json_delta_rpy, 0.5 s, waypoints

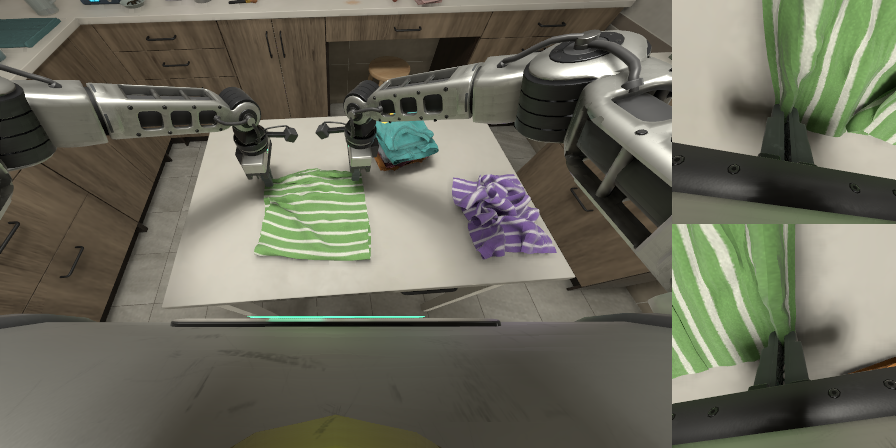R 512 -54 854, 1 0 -100, 100 6 1, 4. L 492 181 854, 1 0 -100, -100 -5 -1, 3. Base. Head 0 62. Camera 104 0 1333, 47 0 -88, 0 -100 0

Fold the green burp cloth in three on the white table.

{"right": {"position": {"x": -2.3, "y": -0.2, "z": -2.0}, "rotation": {"roll": -0.2, "pitch": 0.2, "yaw": -0.2}, "grip": 0.02}, "left": {"position": {"x": -1.4, "y": 0.1, "z": -2.0}, "rotation": {"roll": -0.1, "pitch": 0.3, "yaw": 0.1}, "grip": 0.04}, "base": {"forward": -0.2, "left": 0.0, "turn_left": 0.0}}
